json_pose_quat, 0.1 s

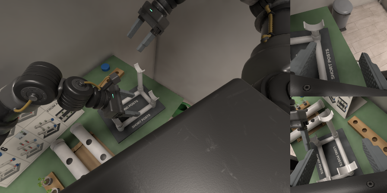R 481 -235 361, 7 73 -68, 99 -11 -1, 78. L 328 -127 221, -20 -70 -69, -96 29 -1, 74. Base. Head -33 59. Camera 108 -38 663, 44 -28 -85, -54 -84 0
{"right": {"position": [0.481, -0.235, 0.361], "rotation": [0.271, -0.683, -0.611, -0.295], "gripper": 0.078}, "left": {"position": [0.328, -0.127, 0.221], "rotation": [0.314, 0.546, -0.739, 0.242], "gripper": 0.074}, "base": [0.000, 0.000, 0.000], "head": [-0.571, 1.024]}

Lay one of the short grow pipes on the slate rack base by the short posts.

{"right": {"position": [0.481, -0.234, 0.361], "rotation": [0.270, -0.683, -0.611, -0.295]}, "left": {"position": [0.319, -0.076, 0.228], "rotation": [0.329, 0.475, -0.790, 0.204]}}
